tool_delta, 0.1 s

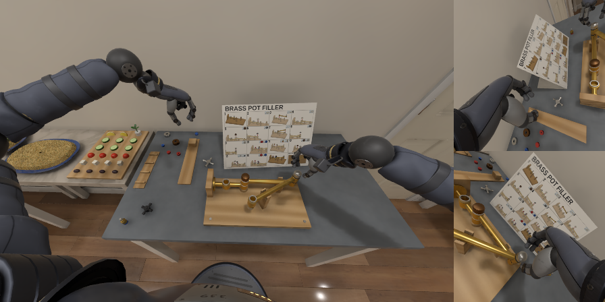R 264 440 317, 0 100 0, -34 0 94, 32, tips 15 23 124, 24 70 125, 6 70 125, -10 41 66, -21 39 60. L -154 324 453, 0 100 0, -76 0 -64, 29, tips 15 -25 124, 24 -70 125, 6 -69 125, -10 -41 65, -21 -39 59. Base. Camera 610, 0 73 68, 100 0 0

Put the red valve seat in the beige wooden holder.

R486510488501500490499t500500500i500500500m500500500r500499500l500500500 L474506546500500489501t500501500i500502500m500499500r500500500l500500501 B500500500
